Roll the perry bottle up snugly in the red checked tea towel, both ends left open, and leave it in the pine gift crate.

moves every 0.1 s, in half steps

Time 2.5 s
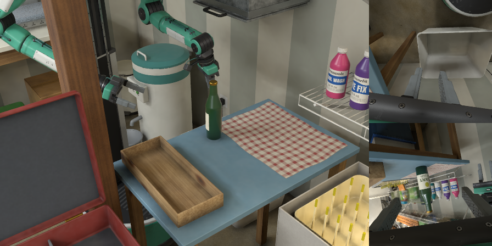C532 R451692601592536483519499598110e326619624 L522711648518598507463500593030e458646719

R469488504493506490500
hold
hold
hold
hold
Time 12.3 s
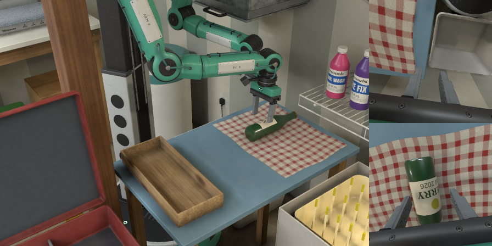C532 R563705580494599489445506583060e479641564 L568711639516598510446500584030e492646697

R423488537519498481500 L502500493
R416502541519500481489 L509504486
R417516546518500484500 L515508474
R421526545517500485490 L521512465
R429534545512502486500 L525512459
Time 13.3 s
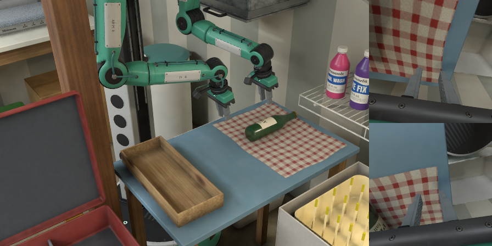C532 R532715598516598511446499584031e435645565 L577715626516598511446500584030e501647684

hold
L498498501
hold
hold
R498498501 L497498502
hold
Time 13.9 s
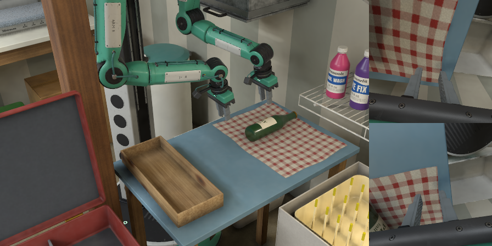C532 R532715598516598511446499584031e435645565 L576715626516598510446500584030e501647684

R497498502
hold
hold
hold
R499510498 L498510504
R500522497 L496522505
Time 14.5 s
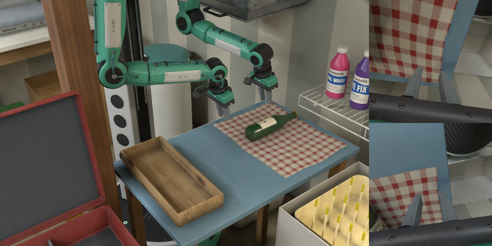C532 R532716598516598511446499584031e435645565 L576716626516598510446500584030e501647685

R502528499 L495530506
R500530500 L496530505
R497524500 L497522502
R497514500 L497512500
hold
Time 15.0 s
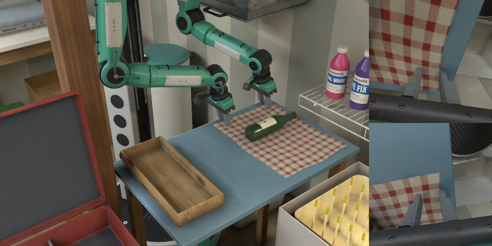C532 R533721598516598511446500584031e437645566 L576721627517598510446500584030e501646684

hold
R499506496500500500490 L499508498498500501490
R501504494500500500490 L501504494498500501490
R501504492500500500490 L502504493500500500490
R503504490500500500490 L504504492500500500490
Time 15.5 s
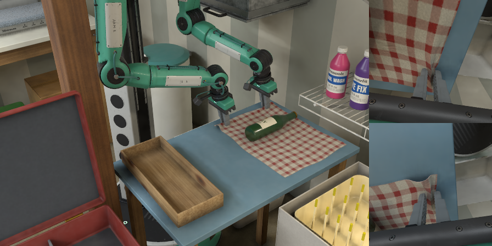C532 R533721597517598511446500584015e437646565 L576721626516598510446500584011e502647684

R503504490498500501493 L504504492500500500495
R501504492498500501495 L504504492500500500495
R501504494 L502504496
R499502496 L502502499
R501494494 L500494497
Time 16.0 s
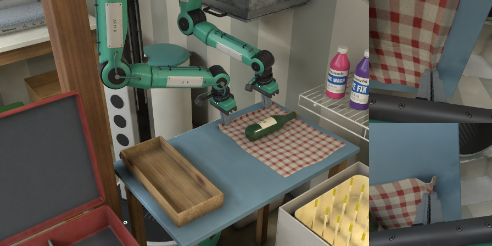C532 R534721595516598511446500584003e438646564 L577721625516598510446500584002e503646682

R501482492 L502482496
R502474493 L502474493e505500504
R501476494 L501474494
R500484497 L502484499
hold
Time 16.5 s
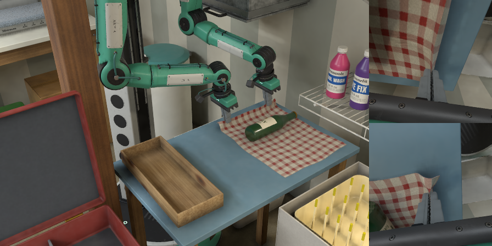C532 R535717594516598510446500584003e437645563 L578717623516598510446500584002e504647682

hold
hold
hold
L497498500
L499498498
hold
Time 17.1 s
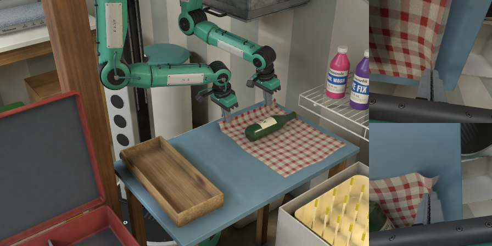C532 R535716594516598510446500584003e437645563 L578717623516598510446500584002e504647682

hold
hold
R504488492 L504488492499500498500
R511476482499500498500 L512474479496500498500
R522462466495500496500 L521460465494500495500
R529452454492500496500 L529450454491500494500
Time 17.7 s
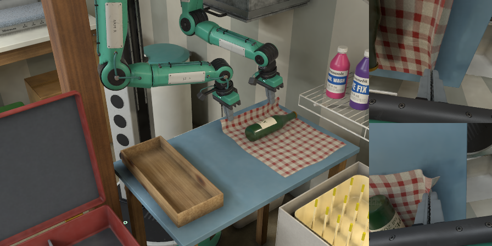C532 R538712589518598508446502584003e438645560 L581711618518598507446504584002e505646679

R534454445491500494500 L534454445490500493500
R538464440491500494500 L539464439490500493500
R542476432490500493500 L544478431487500492500
R546486427487500492500 L547486426486500491500
R544492428488500494500 L546490427486500491500
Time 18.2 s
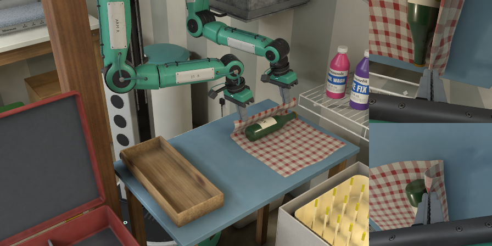C532 R549703571523597499447514584003e445644552 L593703600525597496447517583002e513644668

R544496431490500493500 L545494430487500492500e543486461
R538502440492500493500 L539502439490500493500
R530512453495500496500 L531510450494500495500
R522520466 L522518462496500498500e542484476
R515526477 L515526474e547484490
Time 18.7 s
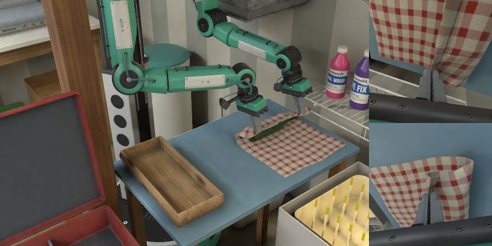C532 R559705556527596493447521583003e452642546 L603705584530595489448526581002e524640658

R508532487 L511534487e536488491
R504534495 L504534495
R500526497 L500526497
R499518498 L499518498
R498510501
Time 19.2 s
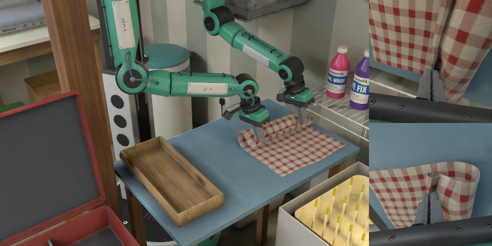C532 R561713553527596493448521583003e454642546 L605714581530595489448526581002e529638656

hold
L500498503
hold
hold
hold
L500498503
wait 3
R504498495500500500510 L504498495500500500510
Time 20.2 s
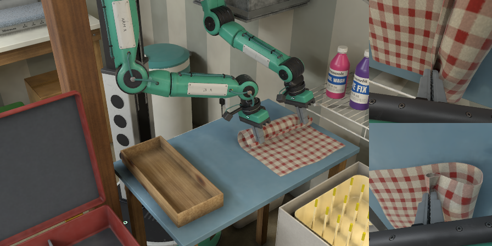C532 R561714553527596493448521583003e454642547 L605714581530595489448526581002e529638656

R509498488500500500518 L507496490500500500518
R506498491 L506496491
R500498497 L500496497
R497484502 L497484502
R496468505 L496470505
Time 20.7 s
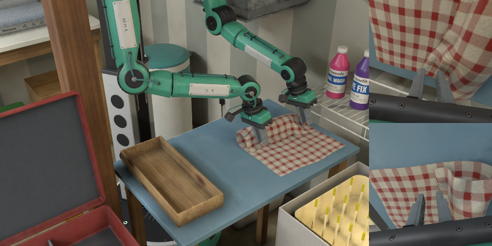C532 R562713551527596493448520583021e455642546 L606712579530595489448526581020e530637655

R495452506 L495454511
R494444509501500502500 L489444518501500502500
R490456520504500505500 L476452538504500502500
R484474532506500508500 L464468559508500504500
R480488540507500510500 L454482576509500506500e466522555
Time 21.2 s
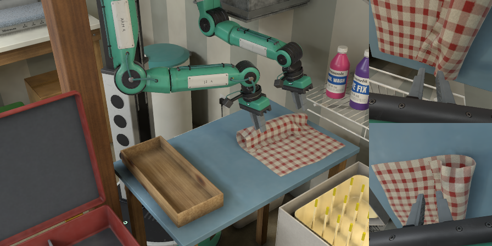C532 R559702556524597496447517583021e453642545 L601701587528596492448522582020e523641662

R478494541508500511500 L447490583509500506506e462520563
R478496541508500511500 L447496586509500506500
R478498541508500511500 L445498585509500506511
R480500540510500510500 L445502585508500504500
R485500543509500508500 L447504586508500504510
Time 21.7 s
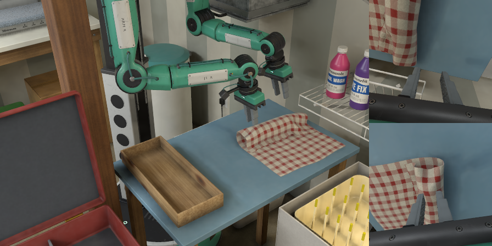C532 R554701567514599504446504584021e453643549 L586700610523597499447513584037e510646680

R497500550505500506500 L445506585508500504500e458504565
R510502557 L447506583506500505509e460500567
R522504561501500502500 L447506583506500505500e457498564
R527504560 L451504578508500504504e459494560
R521502546 L462502560
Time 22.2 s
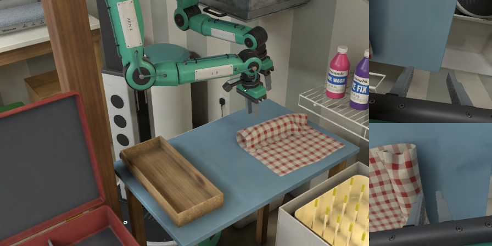C532 R557702582510599507446500584021e460644557 L572701633519598506447506584060e497646698

R514500529 L474502539504500502500
R505500514 L486500518
hold
hold
hold
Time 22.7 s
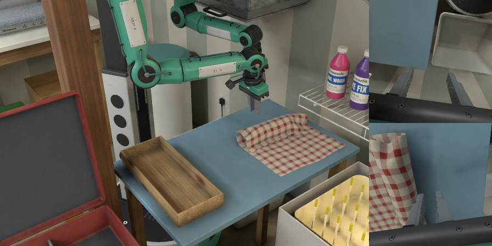C532 R559702586510599507446500584021e462644560 L569702639518598507447504585060e495645703

R498498501
hold
L497500500
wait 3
R504506492
R510514480
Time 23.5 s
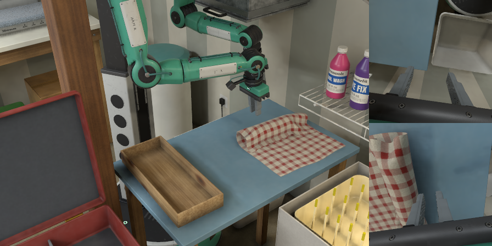C532 R560704585510599507446500584021e463644560 L569702638518598507447504584060e494645702

R516520471
R521522465
R527516455
R531506450
R531506445
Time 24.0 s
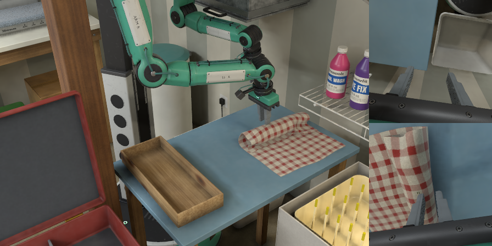C532 R568706573511599506446500584021e469642556 L568702639518598507447504584060e494645702

R533508444
R533510444
R531510445
R530510446500500500497
R531512445
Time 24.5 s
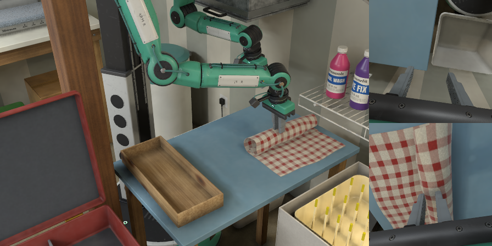C532 R577706557511599507446500584018e478638549 L569702638518598507447504584060e495645702

R529510449
R525504457
R511488482
R494472509
R471476541500500500503
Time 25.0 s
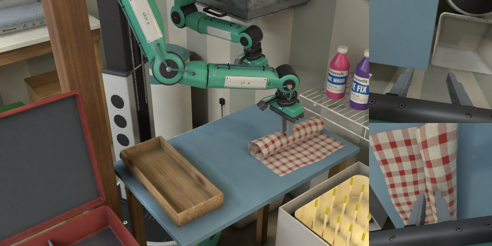C532 R581703552511599507446500584018e482636546 L569702638518598507447504584060e494645703

R456492565
R458506565
R470516547
R491520512
R513518478
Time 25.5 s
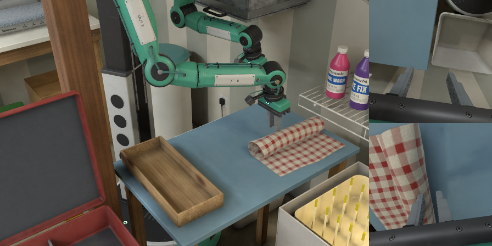C532 R574707563510599507446500584021e475640551 L569702639518598507447504584060e494645702

R526510458
R531510448
R531512445
R531514445
R531512445
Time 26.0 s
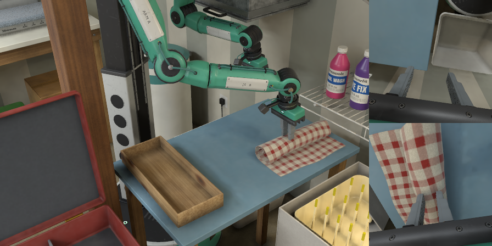C532 R584706548510599507446500584021e485635546 L569702638518598507447504584060e495645702

R531510445500500500500
R531512445
R530512446
R526506451
R520496463
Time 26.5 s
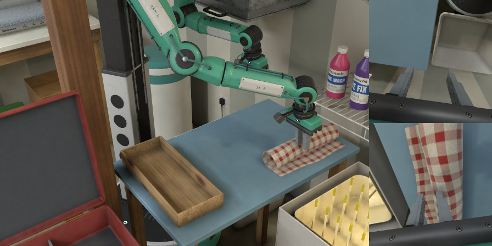C532 R592706534510599507446499584021e496627542 L569702638518598507447504584060e495645702

R502482493
R480472527
R458480558
R450490574
R457498564
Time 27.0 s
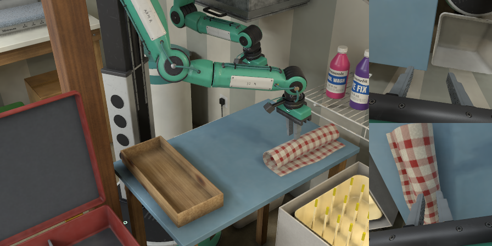C532 R584702546511599506446500584021e487633543 L568702639518598507447504584060e494645703

R472500543
R488498521
hold
R498498501
hold
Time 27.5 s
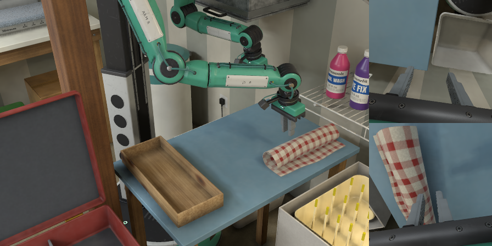C532 R582702550510599507446500584021e483635545 L569702638518598507447504584060e494645702

R497500502
R493504508
R489510513
R495518506
R502524496
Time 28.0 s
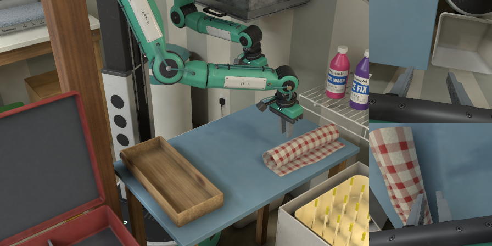C532 R581706551510599507446500584021e483636546 L569702638518598507447504584060e494645703

R511518482
R519506469
R523500461
R522506459
R522510459
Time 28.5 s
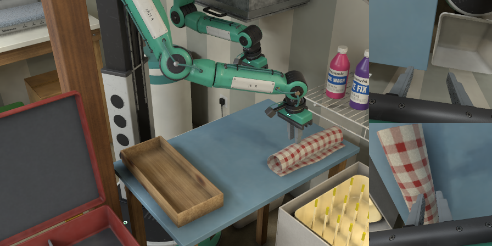C532 R588706542511599506446501584021e489632544 L568702639518598507447504584060e494645702

R522514459
R519514461
R517514465
R513514471
R506514478
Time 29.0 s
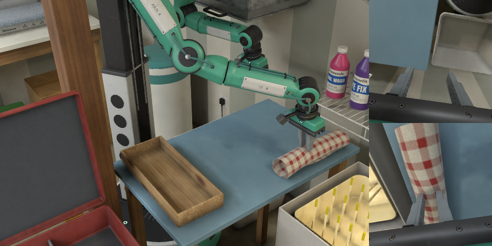C532 R594706532511599506446500584022e499626542 L569702638518598507447504584060e495645702

R502512486501500502497
R500512490500500500508
R498508494500502500510
R493504498500500500508
R496490501497500500500
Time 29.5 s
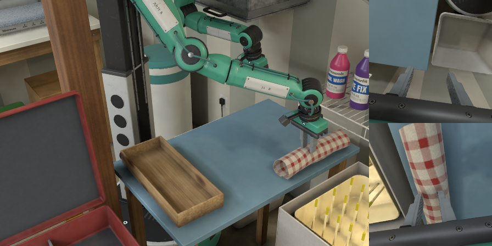C532 R595706530510599507446500584028e501624541 L569702638518598507447504584060e494645702

R498478507496500498540
R505474521494500495540
R510482530490500493540
R511490529490500493533
R508496521491500494500
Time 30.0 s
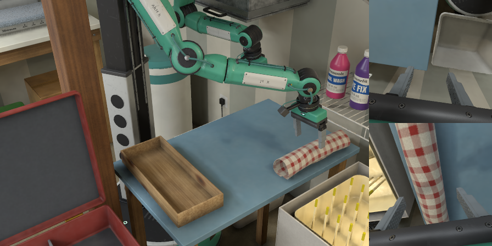C532 R597702536515599499447509584092e498627543 L569702638518598507447504584060e494645703

hold
hold
hold
R498498501
R498500501
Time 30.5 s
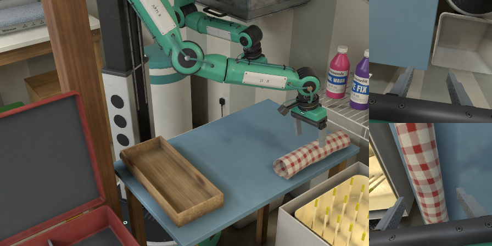C532 R598702536516599498447510584092e497627543 L569702638518598507447504584060e494645703

R500510497
R502524493500500500497
R504542492
R504554492500500500497
R501554494
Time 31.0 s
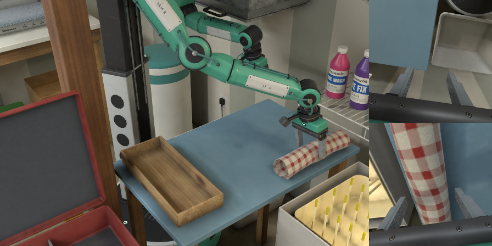C532 R599712534516599499447510584086e503625546 L569702638518598507447504584060e494645703

R499546498
R497534500
R497520502
R497508502
R497500500499500498497
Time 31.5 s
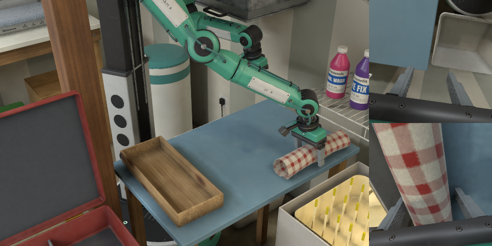C532 R599720534516599498447510584086e509621550 L569702638518598507447504584060e494645703

hold
R496498501500500500460
R496498501500500500460
R498496501500500500460
R498496501500500500490
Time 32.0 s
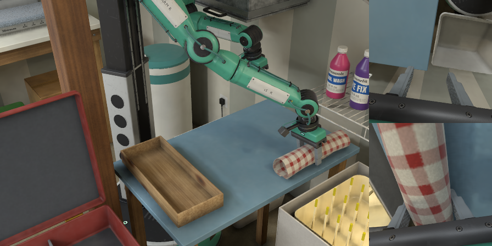C532 R599720534516599498447510584063e509621550 L569702638518598507447504584060e494645703

R498496501500500500490
R496488505500500500490
R494476509
R487458517
R480446527
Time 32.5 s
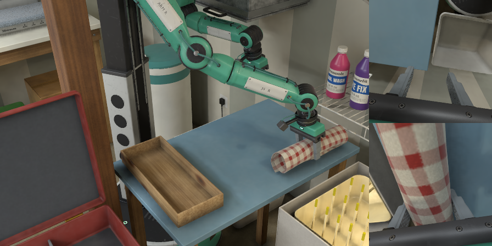C532 R597714537516599498447510584063e503625548 L569702638518598507447504584060e494645703

R480448527
R484462522
R492480513
hold
R500496500
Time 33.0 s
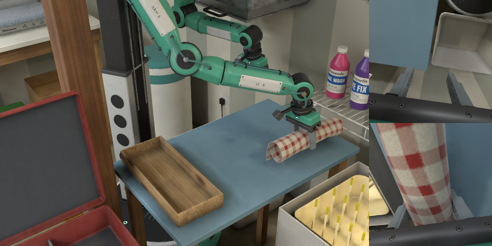C532 R595709541516599498447510584063e496629546 L569702638518598507447504584060e494645703

hold
hold
hold
hold
hold
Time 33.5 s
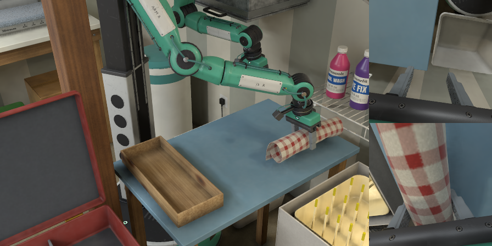C532 R595709541516599498447510584063e496629546 L569702638518598507447504584060e494645703

hold
Re505502511
Re505506526
R498494501e504510536
Re506508538
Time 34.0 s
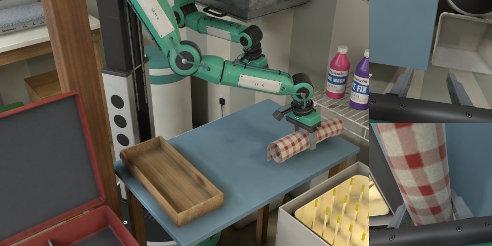C532 R595709540516599498447510584063e496631551 L569702638518598507447504584060e494645703

Re508506534
hold
hold
hold
hold
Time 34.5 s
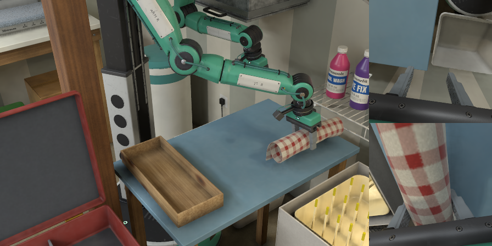C532 R595709540516599498447510584063e496632556 L569702638518598507447504584060e494645703

hold
R478490497499506498500
R456484490499514498500
R427478484498524501500
R409470480498534501500
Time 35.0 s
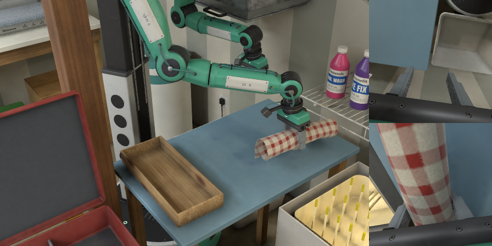C532 R584706538515599495459511590063e486637556 L569702638518598507447504584060e494645703

R399470477498538501500
R397470478498536501500e410530519
R396470477497536500500
R397470478497538500500
R397472478498538501500
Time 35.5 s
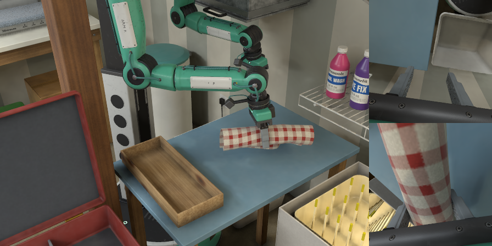C532 R555699532512599488494513599063e459645561 L569702638518598507447504584060e494645703

R396476477498538501500
R396484477498538501500
R396490477498538501500
R395494478498538501500
R395496478497538502500
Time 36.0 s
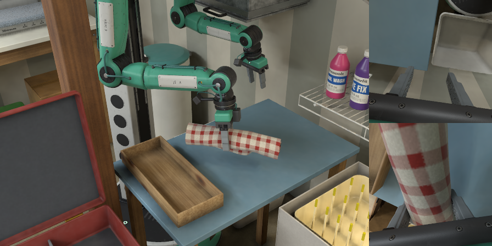C532 R526697525506598484530514595063e437646568 L569702638518598507447504584060e494645702

R395498478497538502500
R396496480497538500500
R396496480497538500500
R396496480498538501500
R396496480498538501500
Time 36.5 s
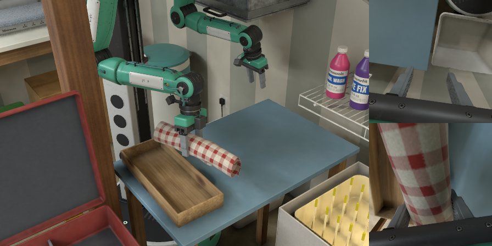C532 R497697519499598481562515577063e420643578 L569702638518598507447504584060e495645702

R396496480496538501500
R396496480496536501500
R400496482498534501500
R421496486498528501500
R449496491498520501500
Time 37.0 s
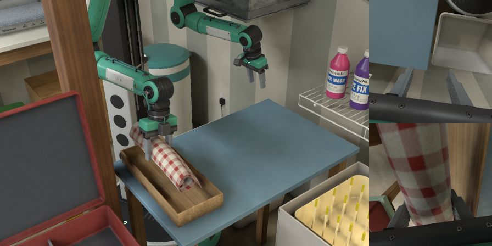C532 R472697514493598481582517554063e408638588 L569702638518598507447504584060e495645702

R475496496498510501500
hold
hold
hold
hold
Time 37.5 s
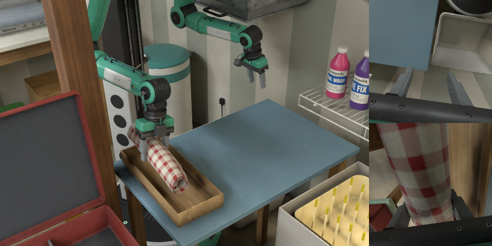C532 R470698513492598481583518552063e408637589 L569702638518598507447504584060e495645702

hold
hold
hold
hold
hold
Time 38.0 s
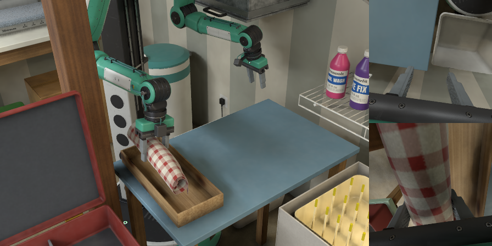C532 R470698513492598481583518552063e408637589 L569702638518598507447504584060e495645702

hold
hold
hold
hold
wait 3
R498510501
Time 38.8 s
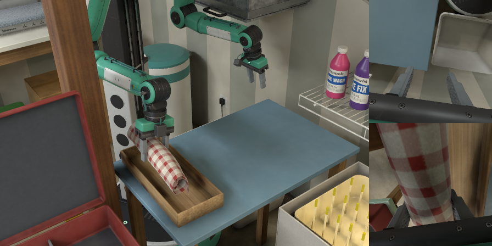C532 R470698513492598481583518552063e408637589 L569702638518598507447504584060e495645702

R497528502
R500544503500500497500
R504552505
R507548510502500496500
R511540512504500492500
